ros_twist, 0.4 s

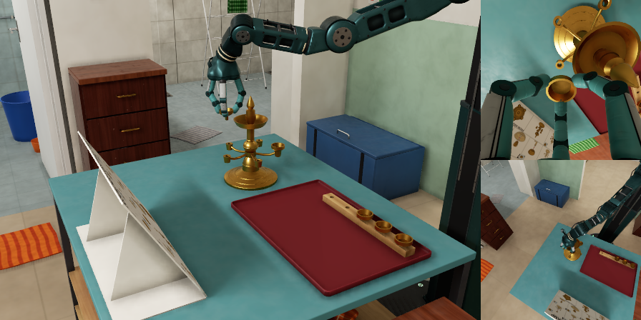R 708 -33 237, -3 5 -100, -76 64 5, 34, tips 0 -25 152, 22 13 152, -22 13 152. Base. Camera 809 1338 677, -9 -91 -40, -99 11 -1

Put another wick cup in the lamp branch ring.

twist: {linear: {x: -0.021, y: -0.142, z: -0.040}, angular: {x: 0.02, y: -0.06, z: -0.06}}
gripper: {position: 0.019}
thumb: {thumb_x: 0.000, thumb_y: 0.000, thumb_z: 0.000}
index: {index_x: 0.000, index_y: 0.000, index_z: 0.000}
middle: {middle_x: 0.000, middle_y: 0.000, middle_z: 0.000}
cmd_vel: {linear: {x: 0.000, y: 0.000}, angular: {z: 0.000}}
